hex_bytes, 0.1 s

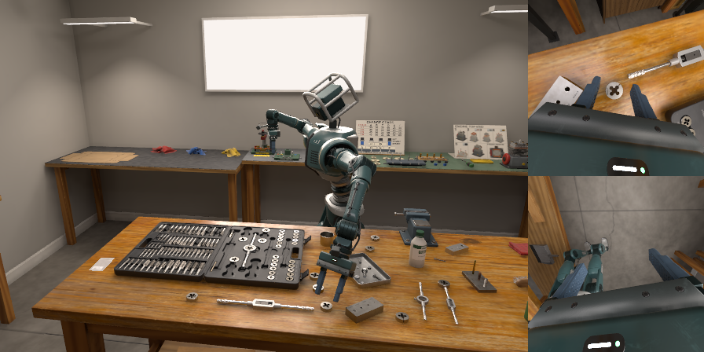R 48 516 2246, 0 100 -1, -7 1 100, 110. L 193 700 1025, -33 85 -41, -78 -1 62, 54. Base. Camera 756, 0 29 96, 100 1 0

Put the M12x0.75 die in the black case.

8008008008008008000007FF7FE805800800800830800800800
